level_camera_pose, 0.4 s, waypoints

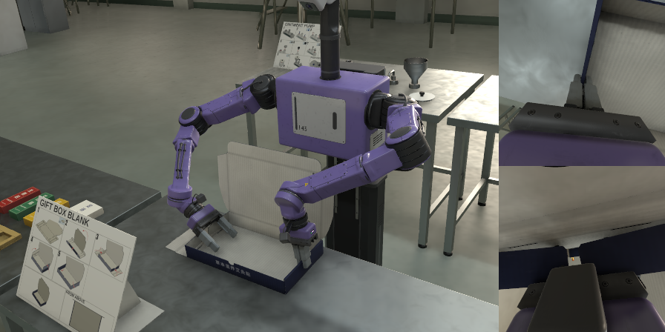R -156 956 1427, 67 56 -49, 59 0 81, 80. L 83 936 1259, 13 99 -9, -81 15 57, 8. Base. Camera 1776, -3 44 90, 100 8 0
R461739607567556451559500581080 L521734565513599491419515557008 B500500500

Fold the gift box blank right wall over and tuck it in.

R461742607566558452559500581080 L522734563504600497418505557000
